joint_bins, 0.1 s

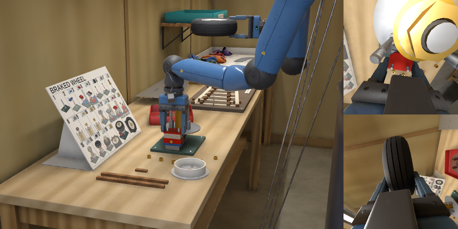R joints 84 -8 124 89 -87 26, 334 -493 401, 100 5 0, 0 0 -100, 68. L joints -24 14 81 -1 -95 -70, 484 35 86, 0 2 -100, -100 8 0, 63. Torso joints 817. Camera 179 1456 556, 21 -94 -28, -98 -21 -1

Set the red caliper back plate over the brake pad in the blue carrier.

128 128 128 128 128 128 156 128 128 128 128 128 129 145 128
